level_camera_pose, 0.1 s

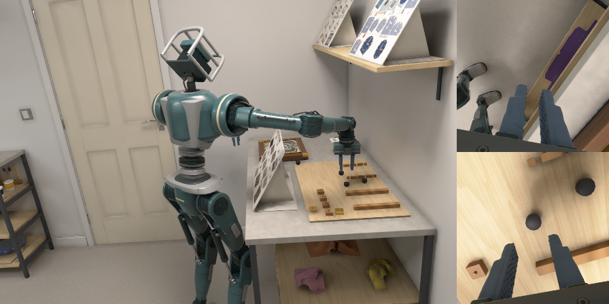R 473 664 1528, 0 100 1, 98 0 -18, 36. L -23 686 2113, 0 100 0, 97 0 23, 16. Base. Camera 770, -3 33 94, 99 11 0
R618666632500600501598500482036 L494672778500600500597500523016 B500500500

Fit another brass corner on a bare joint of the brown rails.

R618666633500600500598500482036 L494672779500600499597500523016 B502502502
